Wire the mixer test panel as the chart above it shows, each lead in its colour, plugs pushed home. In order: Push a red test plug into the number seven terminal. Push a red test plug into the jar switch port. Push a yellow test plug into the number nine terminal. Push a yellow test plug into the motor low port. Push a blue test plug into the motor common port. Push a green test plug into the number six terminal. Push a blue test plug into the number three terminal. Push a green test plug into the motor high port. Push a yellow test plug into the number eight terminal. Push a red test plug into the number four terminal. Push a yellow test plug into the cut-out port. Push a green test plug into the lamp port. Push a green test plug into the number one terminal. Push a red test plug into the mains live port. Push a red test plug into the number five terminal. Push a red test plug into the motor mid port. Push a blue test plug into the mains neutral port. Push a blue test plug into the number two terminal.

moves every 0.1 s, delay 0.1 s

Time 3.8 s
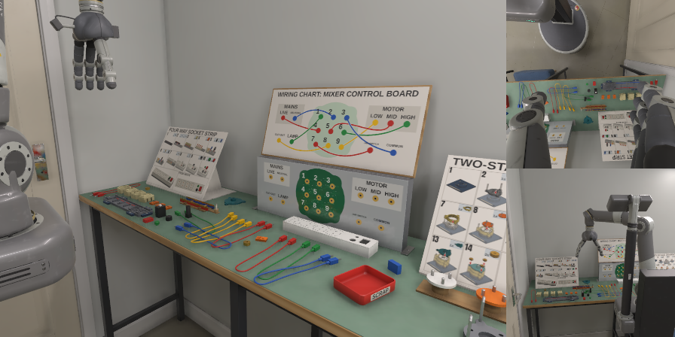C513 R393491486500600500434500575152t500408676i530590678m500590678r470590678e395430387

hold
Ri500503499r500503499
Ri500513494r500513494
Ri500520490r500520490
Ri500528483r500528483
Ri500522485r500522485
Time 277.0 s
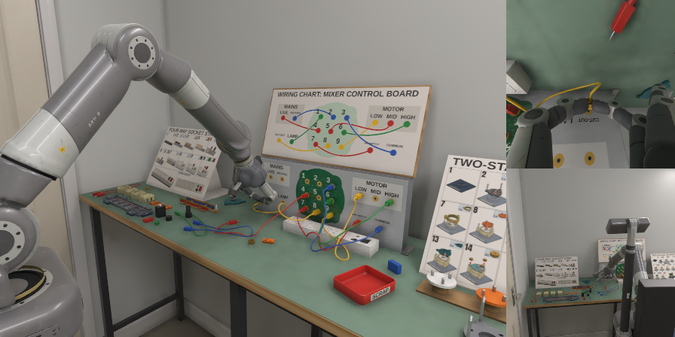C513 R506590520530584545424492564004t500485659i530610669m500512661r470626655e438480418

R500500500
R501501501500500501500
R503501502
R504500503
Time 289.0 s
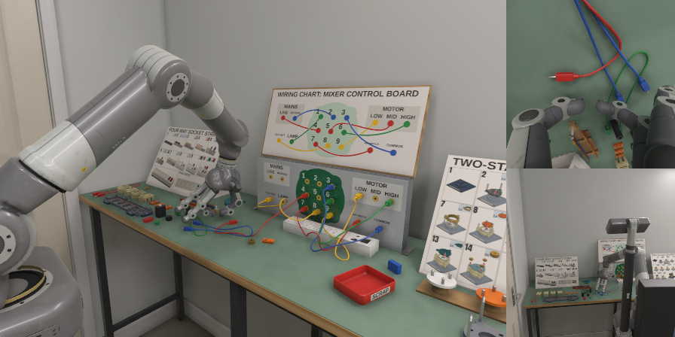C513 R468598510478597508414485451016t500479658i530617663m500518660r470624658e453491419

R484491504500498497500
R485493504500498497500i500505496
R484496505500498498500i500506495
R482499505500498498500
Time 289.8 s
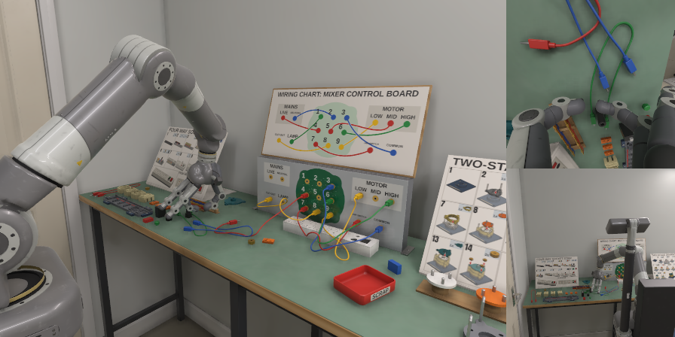C513 R453597514485599507416491447016t500479658i530622659m500518660r470624658e445487422

R495516504
R498515502i500502498
R499512501500500500500
R500507500
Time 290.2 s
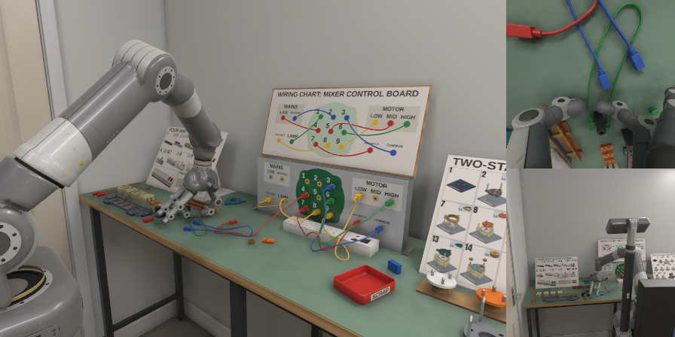C513 R452603516486599507416492447016t500479658i530624657m500518660r470624658e446490424

hold
R500502499
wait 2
Rt500504501m500495500
hold
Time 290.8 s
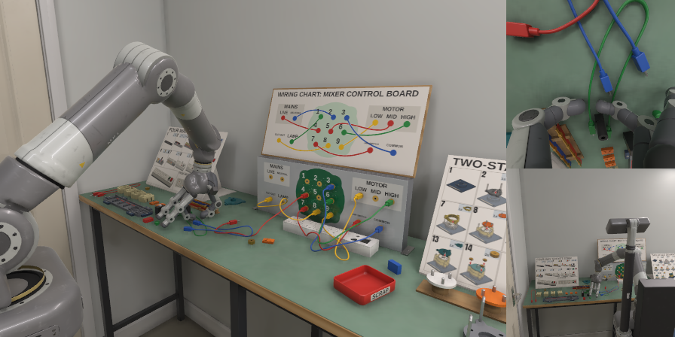C513 R452604516486599508416492447015t500480657i530625657m500518660r470624658e446490424

Rt500504500m500495500
Rt500504500m500495500
Rt500504500m500495500
Rm500495500
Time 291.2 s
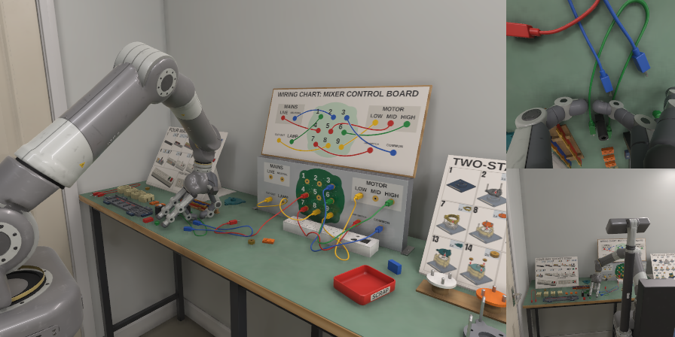C513 R452604516486599508416492447005t500484658i530625657m500512660r470624658e446490424

Rt500504500m500495500
Rt500504500m500497500
Rt500504500
Rt500504500
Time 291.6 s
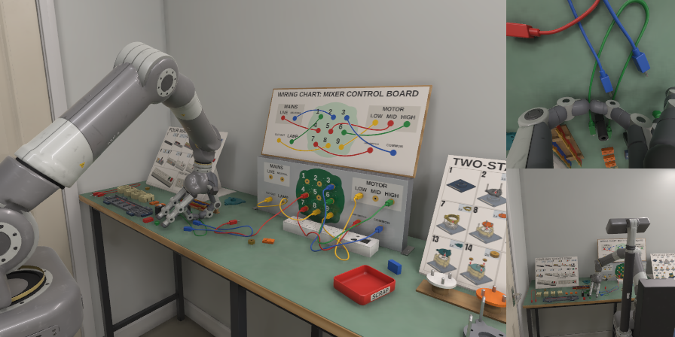C513 R452604516486599508416492447000t500488658i530625657m500508661r470624658e446490424

Rt500500499m500497498
Rt500502499i500496504m500494497r500499501
Rt500503498i500493506m500492496r500493505
Rt500505498i500493506m500490495r500491507
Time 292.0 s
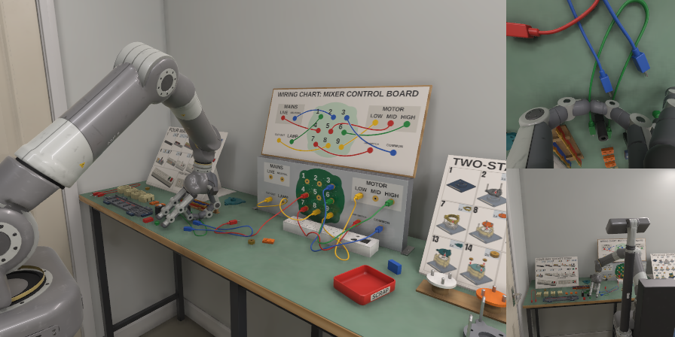C513 R452604516486599508416492447000t500488657i530622660m500506660r470621660e446490424

Rt500506496i500492506m500488493r500492506
Rt500507496i500492506r500492506
Ri500492506r500492505
R501500501i500492505r500492505
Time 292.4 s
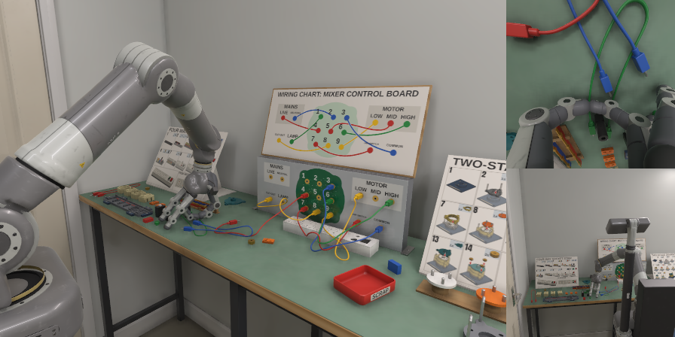C513 R452604516486599508416492447000t500488658i530613667m500506660r470610668e446490424

R504499503500499501500i500492505r500492505
R506497505500499502500i500492505r500492505
R508495505499499502500i500492505r500492504
R508494505499498503500i500492504
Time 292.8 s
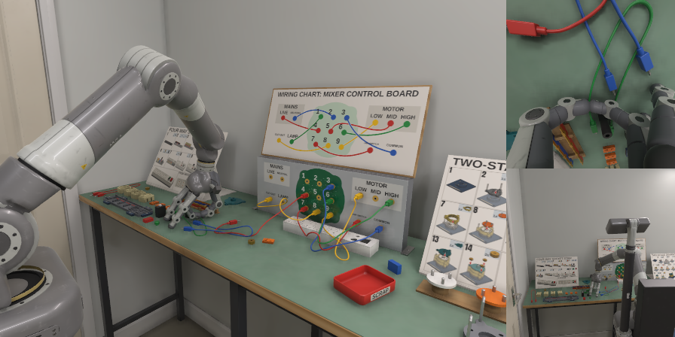C513 R454602518483598506417489445000t500488658i530604672m500506660r470599674e448492425

R507494505500498503500t500506497m500490494r500496502
R505496503500499502500t500504498i500495502m500493496r500495502
R502498501t500503499i500495502m500494497r500497501
Ri500497501r500499500
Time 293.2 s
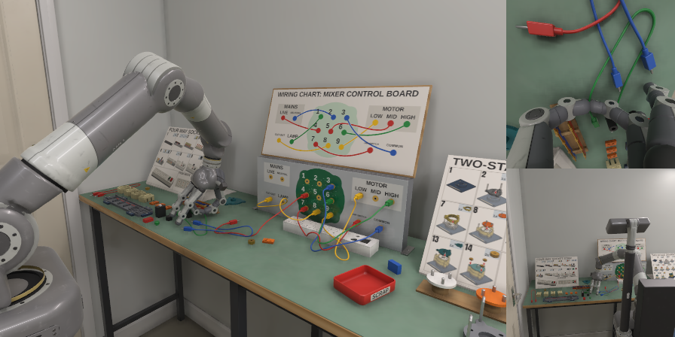C513 R456601519480598505418486444000t500487658i530597675m500506661r470595676e449495426

Rt500503498i500499500r500502499
Ri500501500
Rr500502499
R502498499i500501500
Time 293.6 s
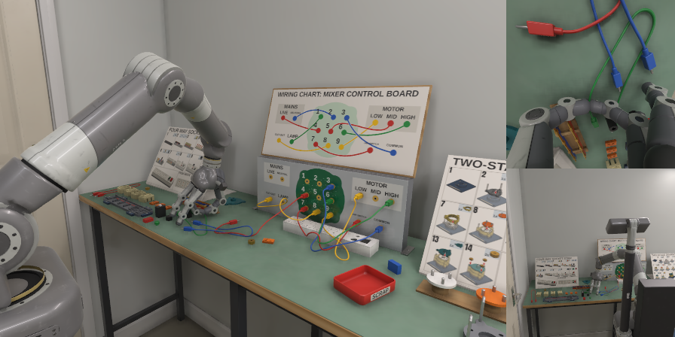C513 R456601519480598506418486444000t500487658i530597675m500506661r470596675e449495426

R505496497500501501500
R509495494500503502500
R511495491500504501500
R511495490500505501500
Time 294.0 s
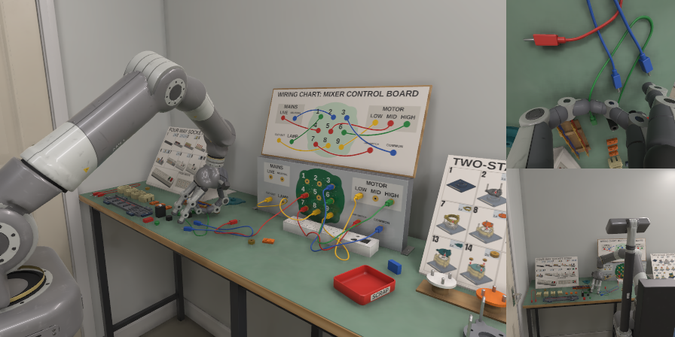C513 R460599516479598506416485447000t500487658i530597675m500506661r470597675e451493424

R512496489500506501500
R513498489500506501500
R513499488500506500500
R511499489500506500500
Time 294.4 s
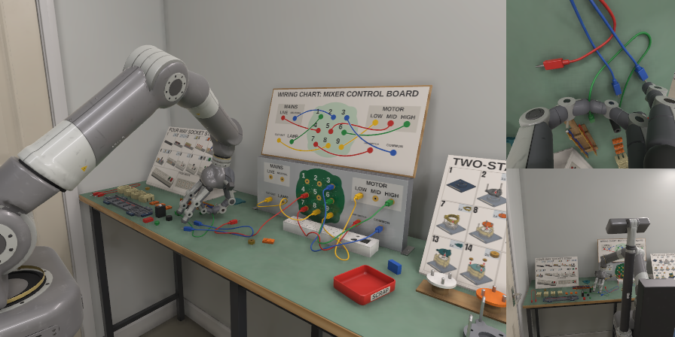C513 R466598511479597509411484456000t500487658i530597675m500506661r470597675e452491419

R510498490500505500500
R508499492500504500500
hold
hold
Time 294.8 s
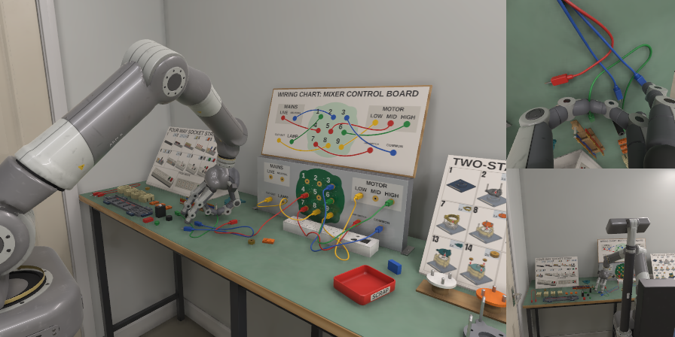C513 R468597508479597510409484461000t500487658i530597675m500506661r470597675e452490417

hold
hold
hold
hold
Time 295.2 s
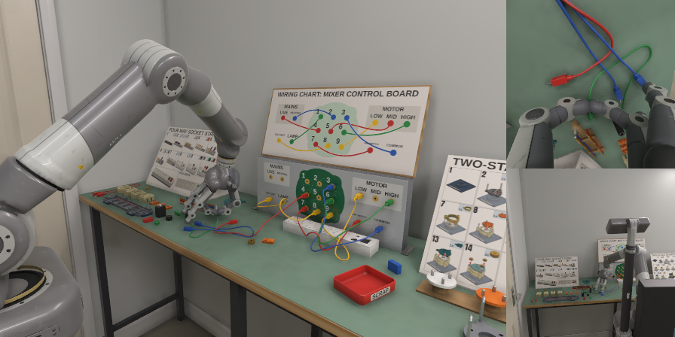C513 R468597508479597510409484461000t500487658i530597675m500506661r470597675e452490417

Ri500501499r500501500
Rt500500499i500508495m500499498r500509496
Rt500495500i500518489m500507499r500517490
Rt500492500i500522486m500512499r500516490
Ri500516489m500512500r500516489
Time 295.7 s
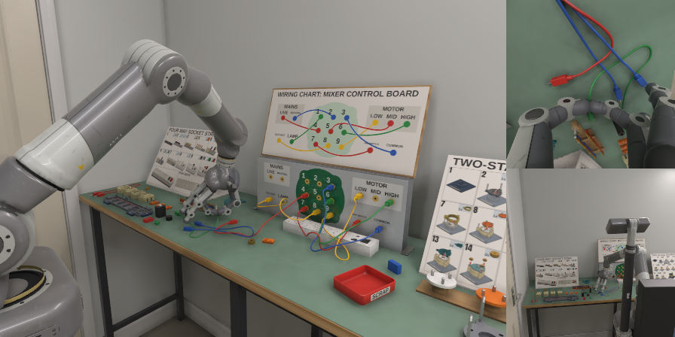C513 R468597508479597510409484461000t500485658i530609668m500509660r470609669e452490417

Ri500511491r500513490
Ri500506495
hold
Rr500503497
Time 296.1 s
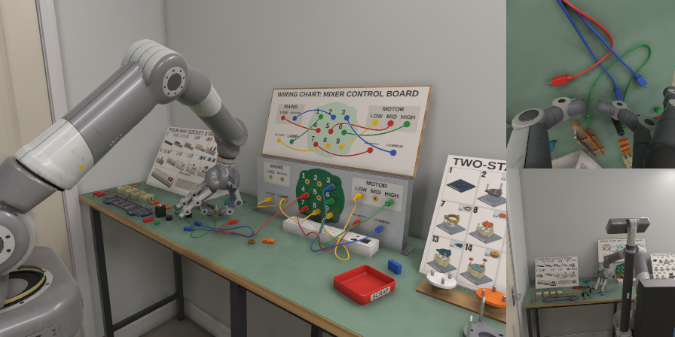C513 R468597508479597510409484461016t500480658i530625657m500519660r470623659e452490417

hold
R500498500501500500500
R499491501503500501500
R498485502506500503500
R497488504510499505500
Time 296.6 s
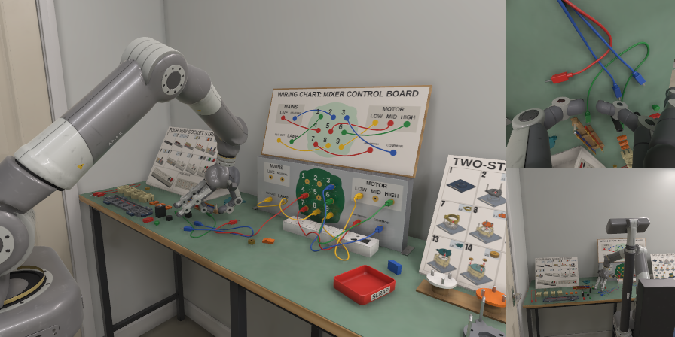C513 R468594509477596514410484460016t500479658i530625657m500519660r470623659e453488414

R497494505514499507500
R496499507516499508500
R495501507515499507500e525512474
R494503509513499506500e528518477
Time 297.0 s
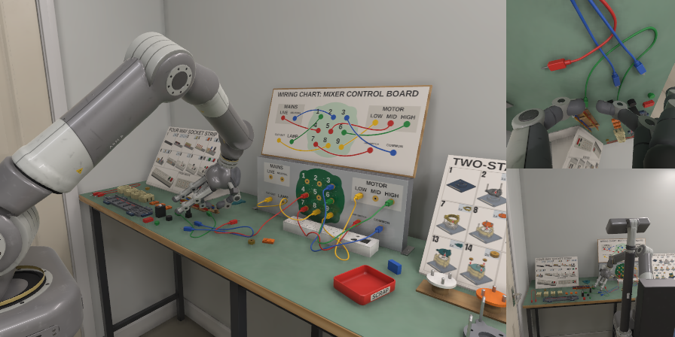C513 R465593512467588533412485455016t500479658i530625657m500519660r470623659e461490404

R494503510511500506500e525519483
R496502507e514512491
R498501502502500501500
hold
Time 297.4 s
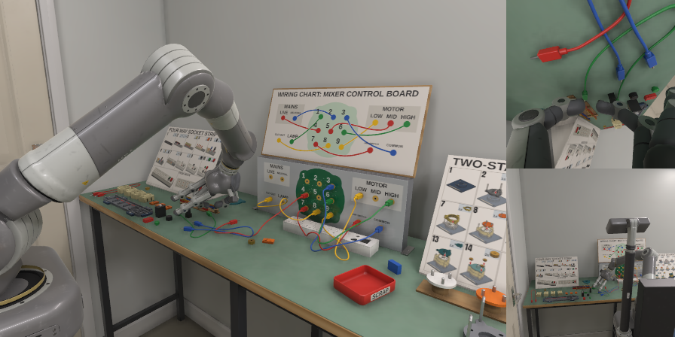C513 R463593515463583542413485453016t500479658i530625657m500519660r470623659e467495399

R500500500
R500501501
R499505505500502500500e504506500
R498509508500505500500e506509501
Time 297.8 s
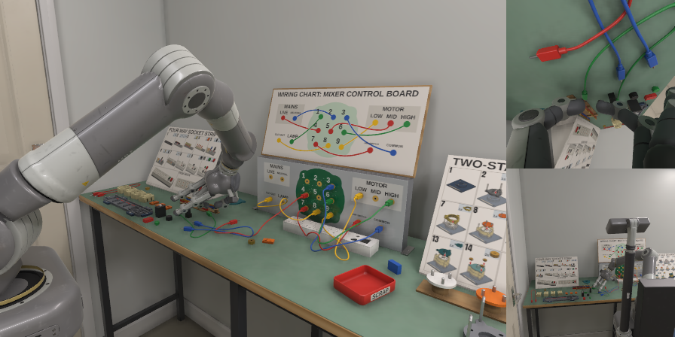C513 R463594516463583542412484454016t500479658i530625657m500519660r470623659e468496399

R498511509500506500500
R497511510500505500500
R497512509500504500500
R499512507
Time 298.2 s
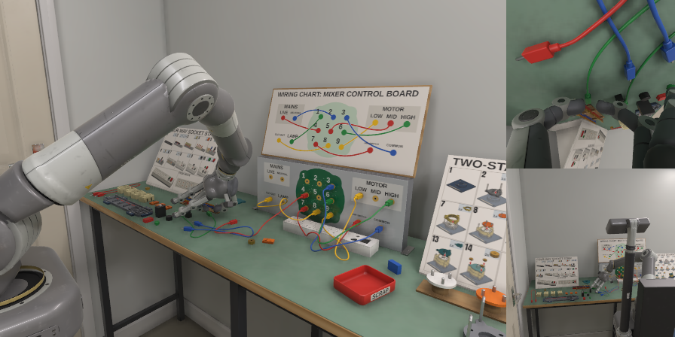C513 R462599521466583545409484461016t500479658i530625657m500519660r470623659e469499402

R498509505501501500500
R498506504
hold
hold
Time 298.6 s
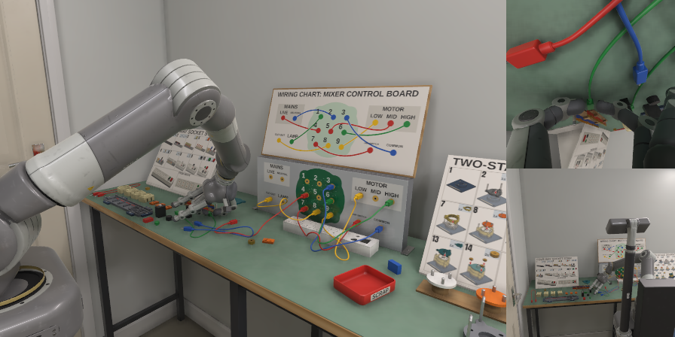C513 R462602522467582546409484462016t500479658i530625657m500519660r470623659e469501404

hold
Rt500505500m500495500r500502498
hold
Rt500505500m500495500
Rt500504500m500495500
Rt500503500m500495500
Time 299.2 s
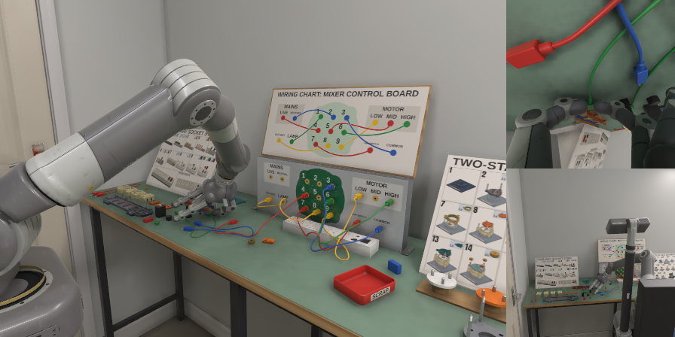C513 R462602522467582546409484462007t500484658i530625657m500514660r470622660e469501404

Rt500499500m500499500
Rt500504497i500496503m500491495r500501499
Rt500509493i500493506m500484489r500498502
Rt500513491i500493506m500479486r500494505
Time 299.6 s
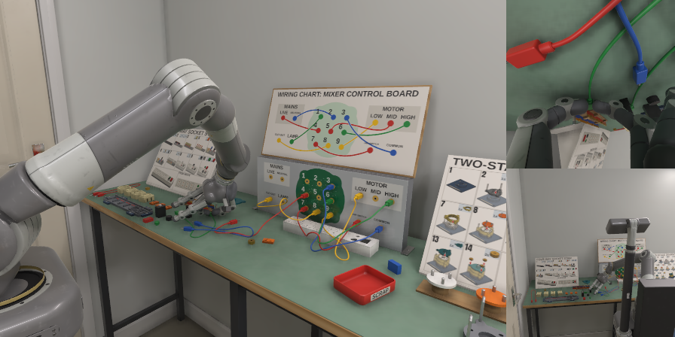C513 R462602522467582546409484462005t500484658i530622659m500512660r470621661e469501404

Ri500492506r500492506
Rt500514491i500492506m500478486r500491506
Ri500492506r500493505
Ri500492505r500492505
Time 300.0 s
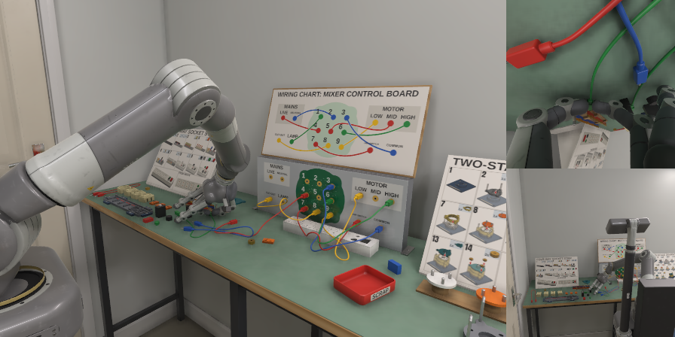C513 R462602522467582546409484462005t500484658i530613666m500512660r470611668e469501404

R500496500i500492505r500492505
R500490499499501500500i500492505
R500482498500502500500i500492505r500495503
R501475496500503500500
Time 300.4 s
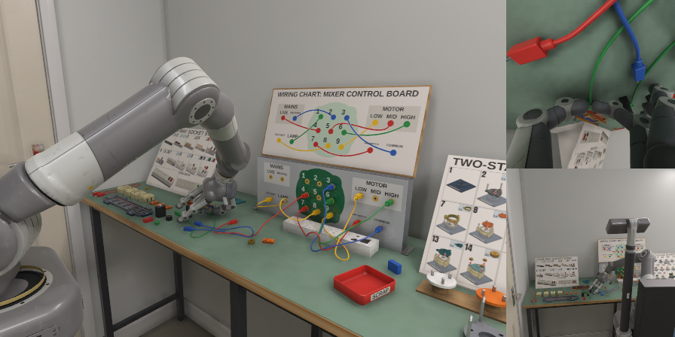C513 R462598522467583546408484464004t500484658i530603673m500512660r470603673e468498403

R503468493500504500500
R503463490500506500500
R502461484500511500500
R501460479500515500500
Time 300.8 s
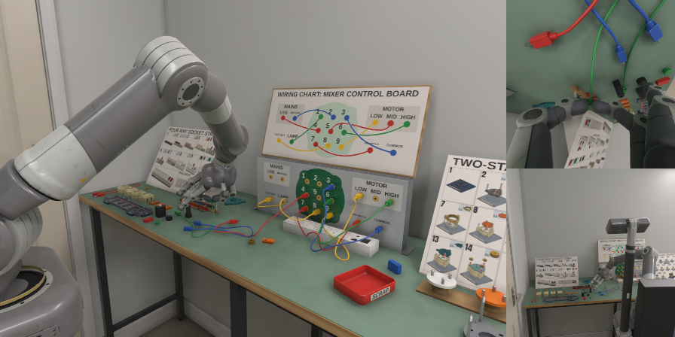C513 R463585519472583549405484471004t500484658i530600675m500512660r470601674e461486395

R500463476500516500500
R499467476500517500500
R499470478500517500500
R499471479499517501500
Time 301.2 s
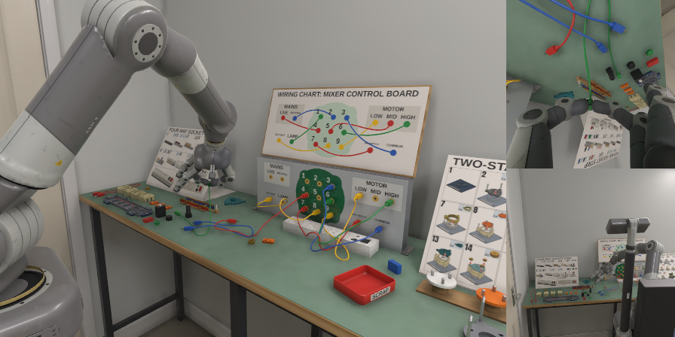C513 R463569508486582555401485497004t500484658i530599675m500512660r470601674e443470383

R498471481499517501500
R498470483500517500500
R498470484500517500500
R498470485499517500500
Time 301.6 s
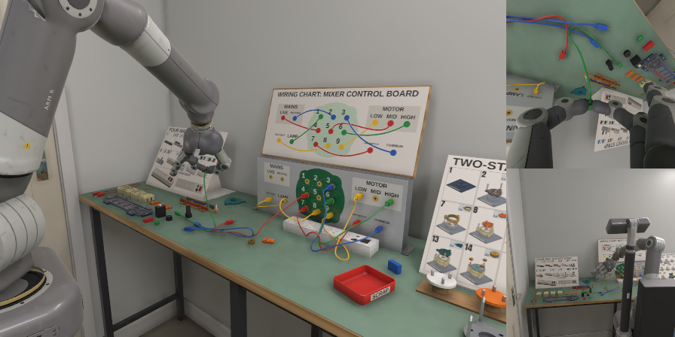C513 R463554499502582557405484527004t500484658i530599675m500512660r470601674e419460378

R497470487499517500500
R496472488500516500500
R497476490500513500500
R499481492499510500500
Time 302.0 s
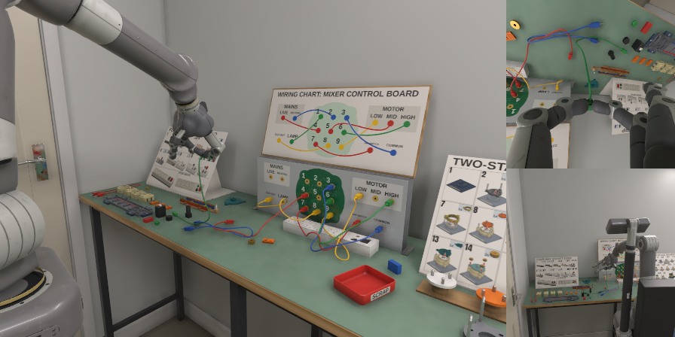C513 R462542494515582555413484547004t500484658i530599675m500512660r470601674e392457382

R500490496
R500498499500501500500
hold
hold
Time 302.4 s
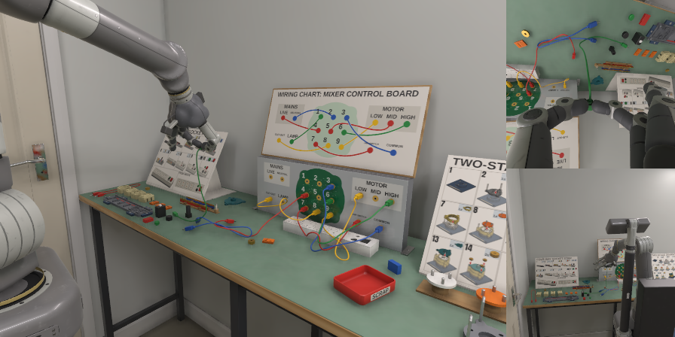C513 R462539493518583553417484553004t500484658i530599675m500512660r470601674e387457383

hold
Ri500508495m500479487r500507495
Ri500513492r500513492
Ri500513492r500513492
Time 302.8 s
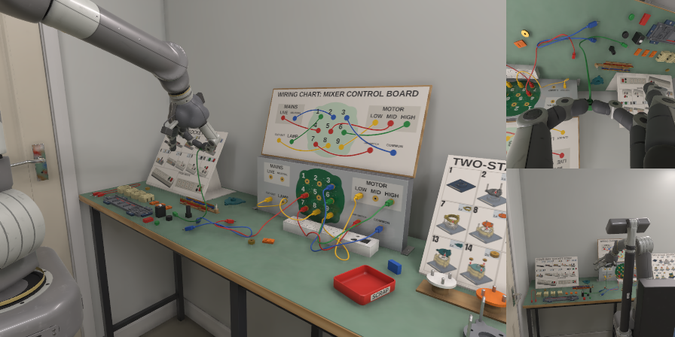C513 R462539493518583553417484553004t500484658i530606671m500512660r470607670e387457383

Ri500513491r500513491
Ri500511491
Ri500510492
Ri500509492r500505496
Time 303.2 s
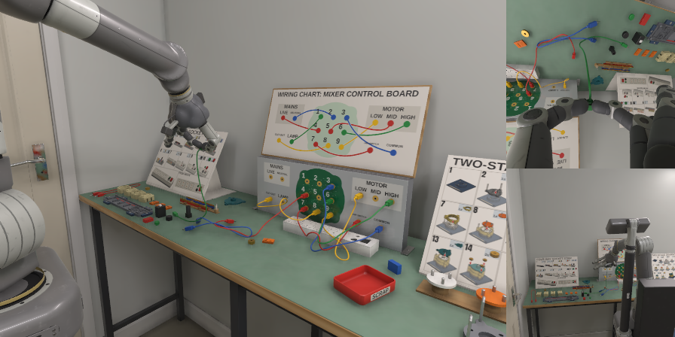C513 R462539493518583553417484553004t500484658i530619662m500512660r470619662e387457383

Rr500505496
hold
hold
R501491497499502501500
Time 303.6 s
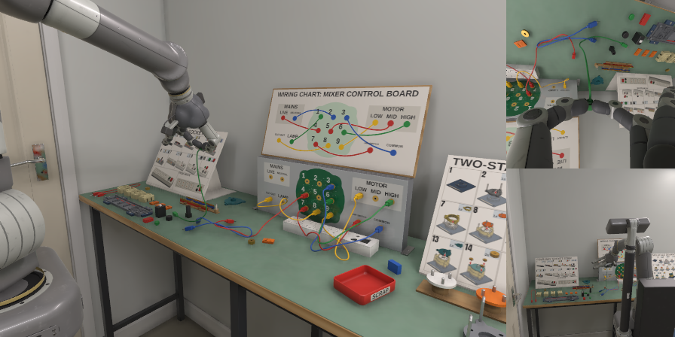C513 R462539493518583553417484553004t500484658i530622659m500512660r470623658e387457383

R501482495498504501500
R501478495498504501500
R501477495498504501500e496500498
R502476495498504502500e500499496
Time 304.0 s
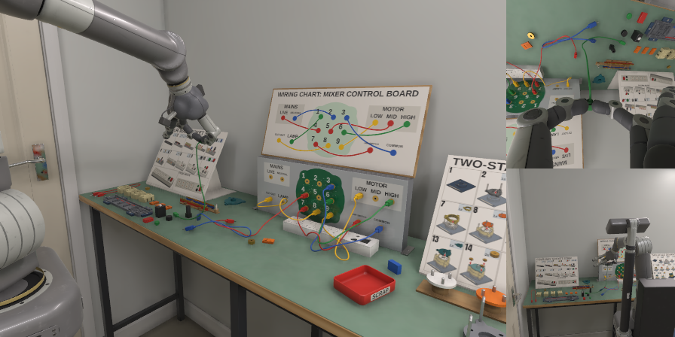C513 R463530490520584550420484559004t500484658i530622659m500512660r470624658e383458383

R502476495498504502500e500499499
R502476496498504501500
R502476497498504502500
R502476497498503502500
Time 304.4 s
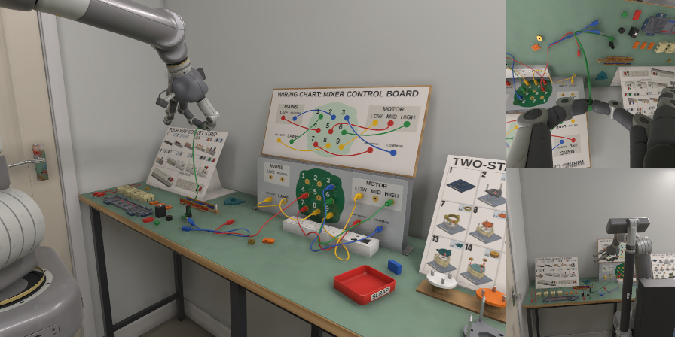C513 R463520489521586547424484563004t500484658i530622659m500512660r470624658e383458383

R502477497498503502500
R501479498498502501500
R501481499498501501500
R501489499499501501500
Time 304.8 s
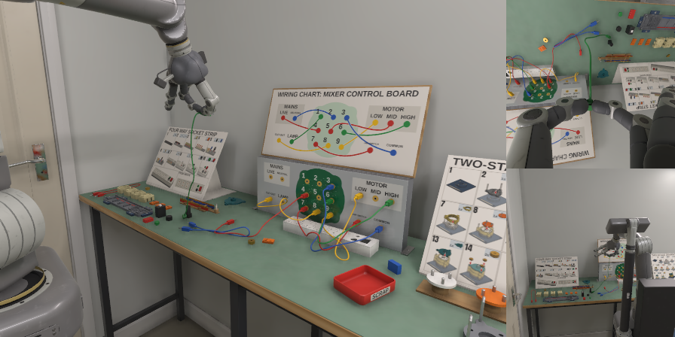C513 R464510487521587544427484566004t500484658i530622659m500512660r470624658e386457382

hold
hold
hold
hold
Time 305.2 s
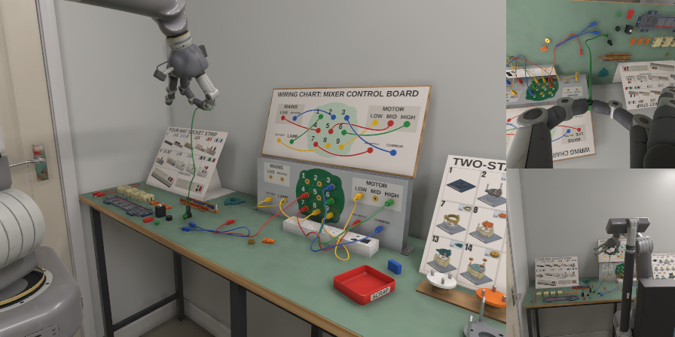C513 R464509487521588543427484567004t500484658i530622659m500512660r470624658e386457382

hold
hold
hold
hold
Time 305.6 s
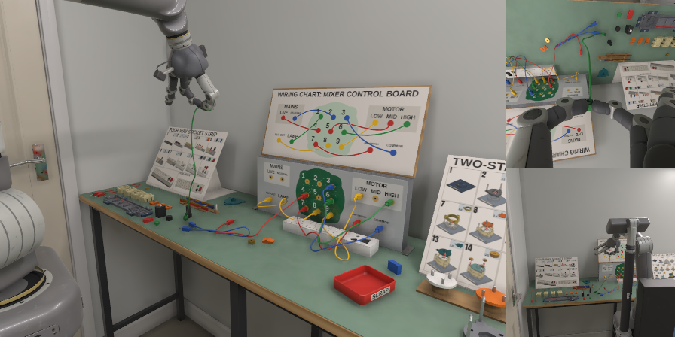C513 R464509487521588543427484567004t500484658i530622659m500512660r470624658e386457382

hold
hold
hold
hold
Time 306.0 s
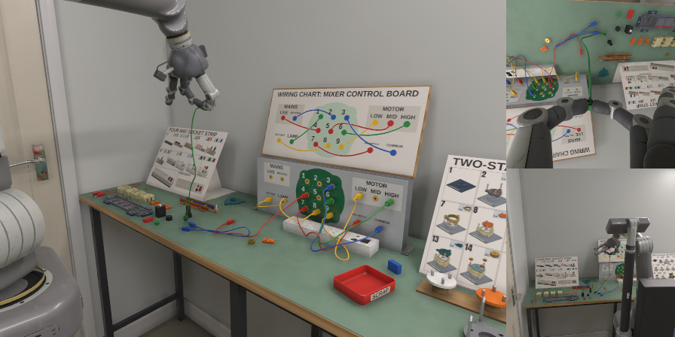C513 R464509487521588543427484567004t500484658i530622659m500512660r470624658e386457382

hold
hold
hold
hold
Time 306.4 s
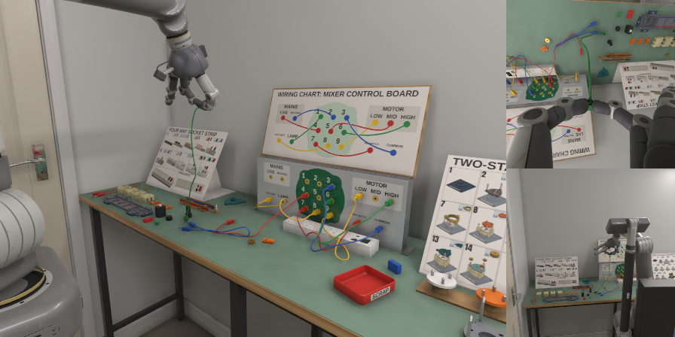C513 R464509487521588543427484567004t500484658i530622659m500512660r470624658e386457382

hold
R497495504
R494489509499500501500
R493486511
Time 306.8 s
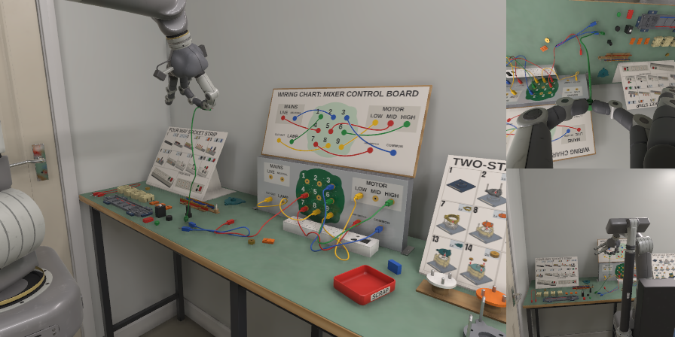C513 R463507489521588543427484567004t500484658i530622659m500512660r470624658e388457382

R493483512499500501500
R491479513499499501500
R492475512499499501500
R496471508498499502500
